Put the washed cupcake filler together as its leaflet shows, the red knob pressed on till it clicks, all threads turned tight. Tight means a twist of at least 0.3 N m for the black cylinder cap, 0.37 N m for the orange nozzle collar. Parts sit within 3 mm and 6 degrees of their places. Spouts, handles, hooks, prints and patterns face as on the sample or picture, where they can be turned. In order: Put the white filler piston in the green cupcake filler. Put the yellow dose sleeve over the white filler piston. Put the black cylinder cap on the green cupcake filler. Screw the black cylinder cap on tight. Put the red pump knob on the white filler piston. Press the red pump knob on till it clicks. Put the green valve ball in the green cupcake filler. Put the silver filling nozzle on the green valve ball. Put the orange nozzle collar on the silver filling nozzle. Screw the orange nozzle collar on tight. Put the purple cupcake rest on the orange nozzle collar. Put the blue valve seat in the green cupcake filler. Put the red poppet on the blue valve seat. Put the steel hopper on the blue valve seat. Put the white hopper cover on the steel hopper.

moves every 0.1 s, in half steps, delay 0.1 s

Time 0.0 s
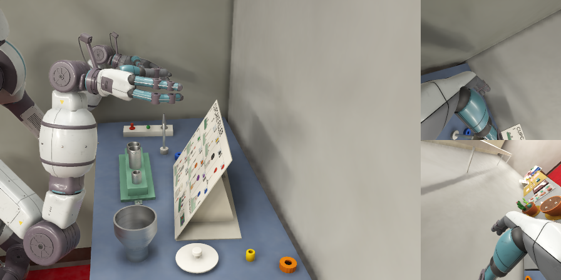C527 R476597519595507531531497405119t521486652i530630654m506630655e399704499 L446655703566504425433456439119t521513652i530370654m506370654e336738702

hold
R500494500e506502522 L500494500e494494506
R498480500e514500562 L500482500e486480516
R496462502500500498500e517488592 L498464502500500498500e478460524
R496448502e515472600 L498450502e478446526
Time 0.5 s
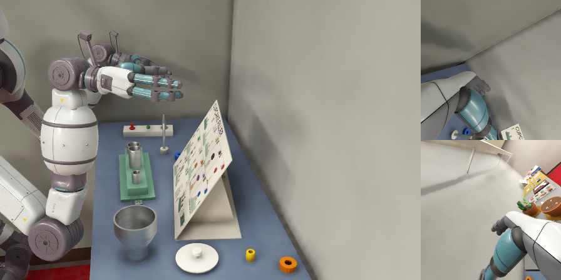C527 R476593519595507531532497405119t521486652i530630654m506630655e401703509 L446651703566503425433457439119t521513652i530370654m506370654e334734705

R496438502e515456600 L498438500e484438528
R496438500e509448586 L498438498e488438522
R498444500e502448572 L498444500e486442514
R498448498500502498500e496450564 L500448500500500498500e486444508
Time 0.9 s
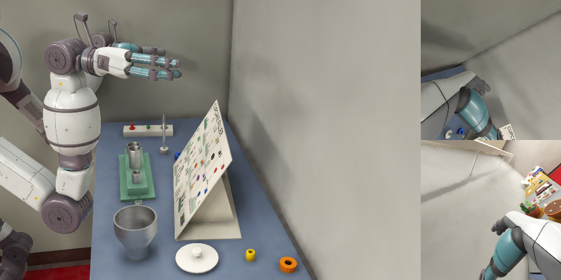C527 R475579519595506531532497405119t521486652i530630654m506630655e403693526 L446637703566503425433457440119t521513652i530370654m506370654e331722709

R498454500e490454556 L500452500e486448504
R498456500e486456552 L500458500e486450500
R500456500e484452554 L498458500e486448498
R500454500e484446562 L498454500e488446500
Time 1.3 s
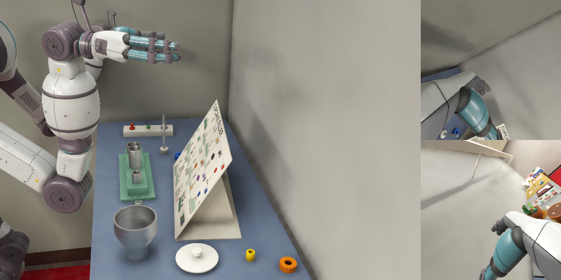C527 R475571519595505531531496405119t521486652i530630654m506630655e401684537 L446629703566502425432458440119t521513652i530370654m506370654e328712710

R502460500e478448564 L500458500e486446500
R502468502500500502500e472450568 L502466500500500502500e482448500
R506480502e462456570 L502478500e474452494
R510500500500500504500e464472570 L502498502500500504500e472468496
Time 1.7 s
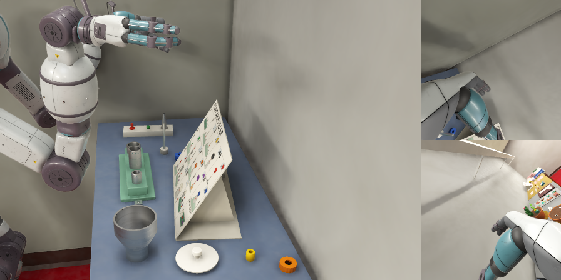C527 R476564519595506531532497405119t521486652i530630654m506630655e396674550 L446621703566503425432457440119t521513652i530370654m506370654e325701709

R510514500e480488552 L502510500e480486500
hold
L502498500
hold
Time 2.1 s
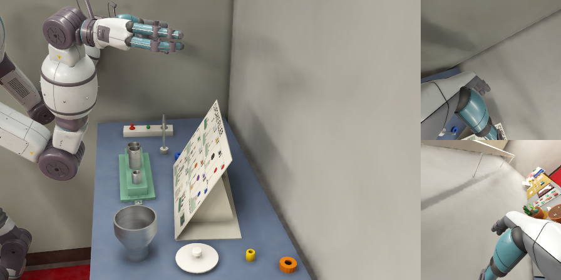C527 R477566519595508531532497405119t521486652i530630654m506630655e393673557 L446623703566504425433456440119t521514652i530370654m506370654e322700709

hold
hold
B500498501
B499495502
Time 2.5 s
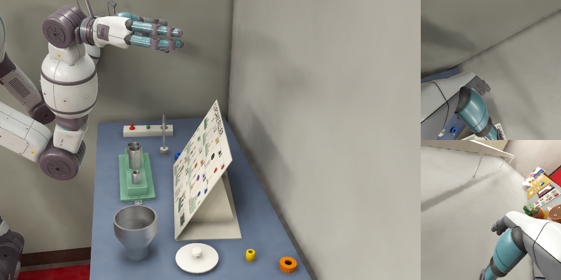C527 R477566519595507531532497405119t521486652i530630654m506630655e393672557 L446623704566503425433456440119t521514652i530370654m506370654e322700709

B499491504
B498488505
L498496496 B498484507
B497481508
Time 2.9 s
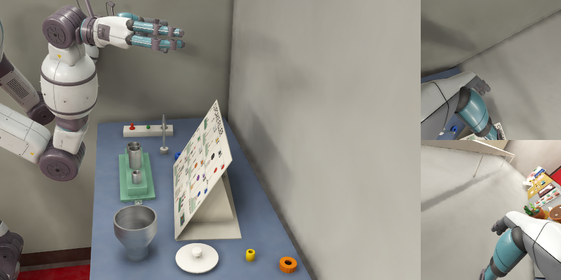C527 R477566517594507532533497406119t521486652i530630654m506630655e393672554 L444623701567504425434457439119t521514652i530370654m506370654e320699705

B496477510
B496474511
B496471512
B496469513
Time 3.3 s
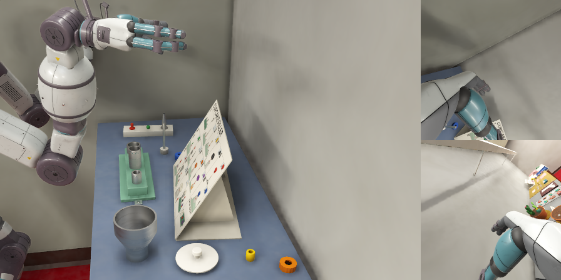C527 R478565513593507535536497407119t521486652i530630654m506630655e393672547 L440623696569503427436457437119t521514652i530370654m506370654e316700696

B495466514
B494464515
B494462516
B494461517
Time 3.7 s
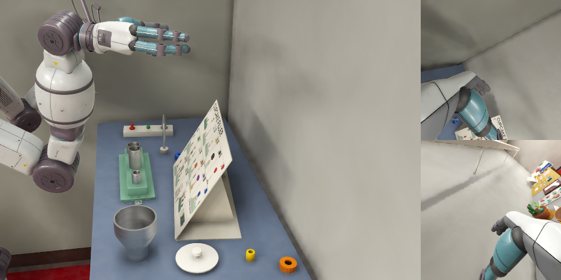C527 R480566506592507539539497408119t521486652i530630654m506630655e393672537 L434623687572503430438457434119t521514652i530370654m506370654e310700682

B495459518
B494458518
B494457518
B494458518
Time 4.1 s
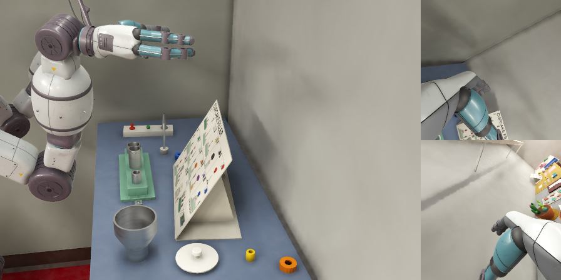C527 R482566499590508544544497410119t521486652i530630654m506630655e394672525 L427623678575504434442457431119t521514652i530370654m506370654e304700667

B494458518
B494458518
B494458518
B494459517
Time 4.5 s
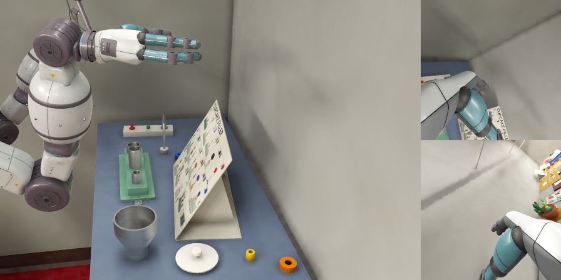C527 R485566491587507549549497413119t521486652i530630654m506630655e396672514 L420623666579503438446457428119t521514652i530370654m506370654e298700650

B494461516
B495463516
B495464516
B495466515
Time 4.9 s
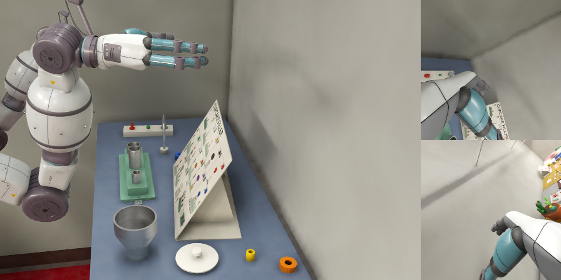C527 R488565485585507553553497415119t521486652i530630654m506630655e398672503 L415623657581503442449457426119t521514652i530370654m506370654e294700635

B495469513
B496472511
B497475510
B497478509
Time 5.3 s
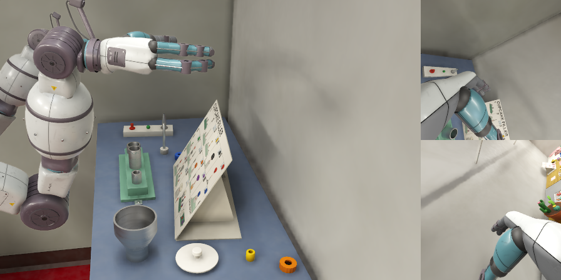C527 R490565480583507555555497417119t521486652i530630654m506630655e400672495 L412623650583503444451457424119t521514652i530370654m506370654e291700624

B497482508
B498485507
B498488505
B499492504
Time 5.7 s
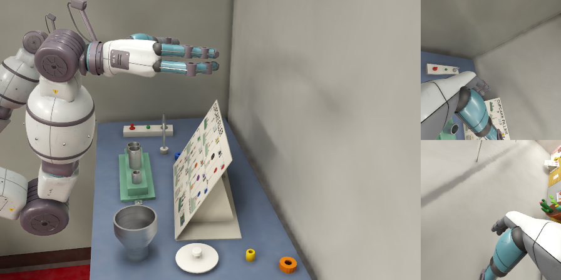C527 R491565477582507557557497418119t521486652i530630654m506630655e401672491 L410623646584503446453457423119t521514652i530370654m506370654e290699617

B499496502
hold
hold
hold
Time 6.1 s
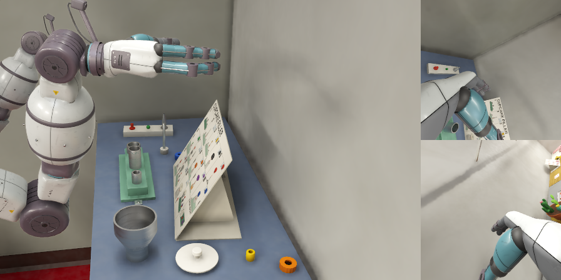C527 R491565478582507557557497418119t521486652i530630654m506630655e401672490 L410623646584503446453457423119t521514652i530370654m506370654e290700616

hold
hold
hold
Li498500500m500510500
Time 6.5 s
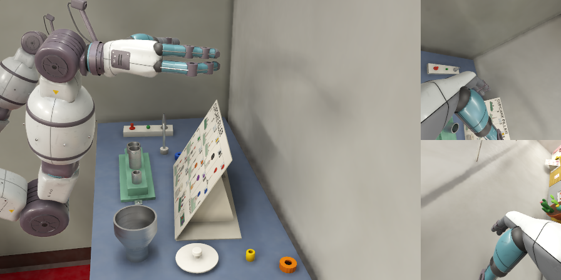C527 R491566477582507557557497418119t521486652i530630654m506630655e401672490 L410623646584504446453457423119t521514652i530370654m506370654e290699616

Li496500500m500537493
Li493500499m501564468
Li494500499m502560450
Lm503535449
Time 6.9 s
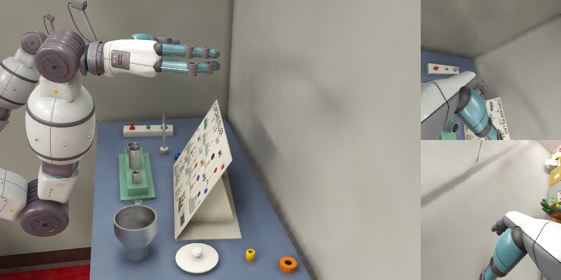C527 R491565477582507557557497418119t521486652i530630654m506630655e401672490 L410623646584503446453457423088t521514652i523371653m507440614e290699616

hold
hold
Lm500501496
hold
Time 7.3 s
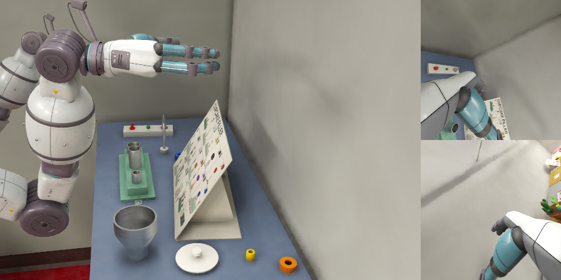C527 R491565477582507557557497418119t521486652i530630654m506630655e401672490 L410623646584503446453457423085t521514652i522371653m508446593e290699616

hold
Ri501500500
Ri502500500m502500500
Ri503500500m503500500
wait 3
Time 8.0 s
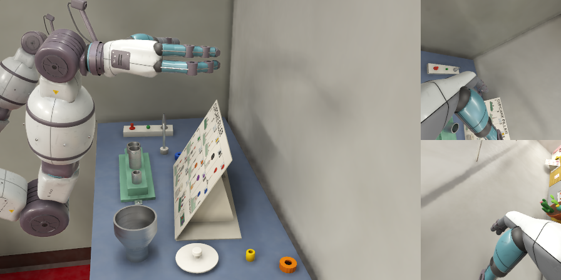C527 R491565477582507557557497418119t521486652i534629654m509630655e401672490 L410623646584503446453457423085t521514652i522371653m508446593e290699616

hold
Ri501500500
R499502504t500501500i501496501m500498500 L501502502t500498500i499509502
R493516517492496498500t500505501i500492501m500495500e497528455 L511514512506504502500t500495501i499512502
R483534535484490497500t500508501i500490501m500492500e494554402 L523528522513510504500t500492501i500514501
R476556551476484495500t500510501i500490500m500490500e486572352 L536544534521516506500t500491501i500512500
R470564566473478494500t500510501i500490500m500489500e481566327 L546552541525520508500t500490500i500511500
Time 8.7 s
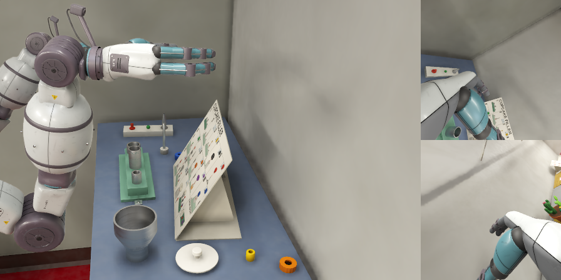C527 R488571484579511560561488422105t522495653i534618655m509622654e400681475 L414628649581510442449462423069t522506653i522387654m508446593e289697619

R469576576469474493500t500510500i500490500m500489500e475556319 L551562547529522509500t500489500i500510500
R466578579468472495500t500511500i500489500m500489500e468544357 L551566547529522509500t500489500i500510500
R466580579466474494500t500511500i500489500m500489500e460538404 L549568546529522509500t500489500i500510500
R464576579467474492500t500510500i500490500m500489500e458534433 L549568546529520509500t500489500i500506500
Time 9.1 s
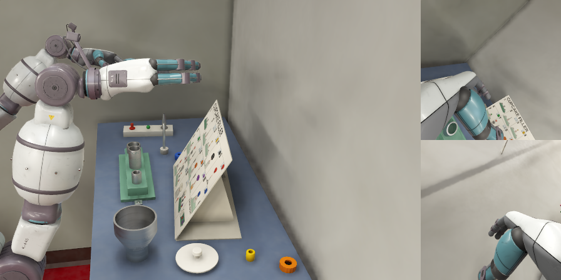C527 R482586499570522568571470437078t522508653i533604655m509608654e394690447 L424641658569527433438473426049t522492653i521400654m508446593e291691628

R466580579466474494500t500510500i500490500m500489500e460530440 L547572544531520509500t500489500i500505500
R466580578468474495500t500509500i500489500m501489500e465524441 L548570542531520509500t500489500i500504500
R467580576468474495500t500510500i500495500m501489500 L549570538531522509500t500497500i501506500m500500499
R469582576468474495500t500509500i500495500m500495500 L549574538531522509500t500501500i500501500m501500500
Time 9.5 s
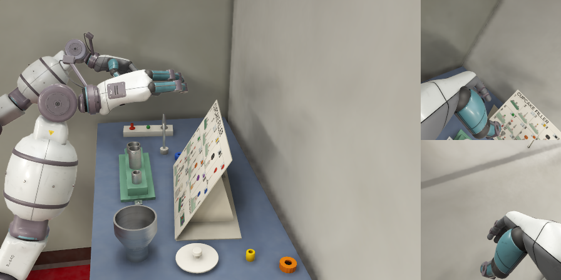C527 R474603515560535572578455457053t522519654i533592655m509594655e386695437 L432656666556545430429484432034t522480653i522406654m508446593e296684634

R469580576469474493500t500508500i500496500m500495500 L548574535531522509500t499500500i500501500
R467580576467474492500t500500499m500498500 L543574536531520509500t500498500i500502500m500500501
R467584576466474494500t500507499i500493499m500493499e495494448 L543576532529520509500t501489499i501511499m500500498
R467584574468474495500t500502500i500499500m500498500e501490454 L542576527529520507500t500499500i499499500m499500500
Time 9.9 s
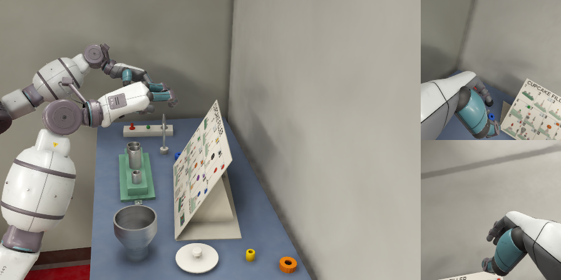C527 R466621531548550572581443485039t522527653i533586654m509587654e383696428 L442674674540563434418493443027t522476653i522412654m509446592e305677638

R470584572468474495500t500505499i500498499m500498499e505488462 L542578525531522507500t500499500i499496500
R470586572467474492500t500499500i500503500m500502500e509486469 L539582522531520509500
R469584574467474492500e514482475 L536582519531520509500t500501500
R470588572468476495500m500501501e516482482 L533586514531520509500
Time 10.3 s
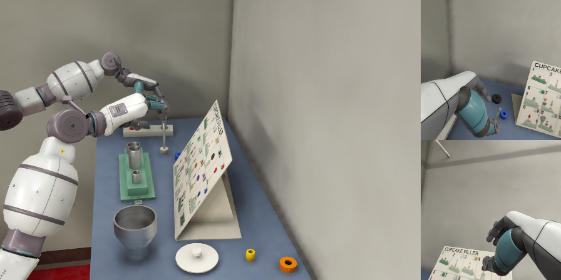C527 R460639546540563566578438512039t522528653i533588654m509588654e385694423 L449691678526578443410498456032t521478653i521406654m508446593e316672639

R470588570468476495500 L529584509531522509500
R471592569468474495500 L523582501529520509500
R472592565466474494500 L516568496523516507500
R473594563466476494500 L510550495518512503500
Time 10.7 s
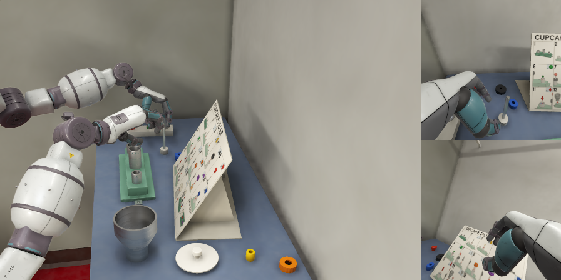C527 R454658559533576556571441538040t522528653i533588654m509588655e388691422 L453707679515588454405499468032t521478653i521406654m508446593e324670638

R475596561468476495500 L505524497510506501500
R476600558468476495500e529478509
R481600549468476495500
R484598539471476493500
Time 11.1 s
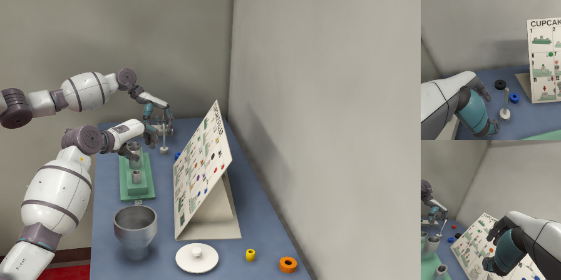C527 R449678569529585543561449561040t522528653i533588654m509588655e393687424 L453709679514589457405500470032t521478653i521406654m508446593e324670637

R490584526475480494500
R493564515482486497500
R498534506490492499500
hold
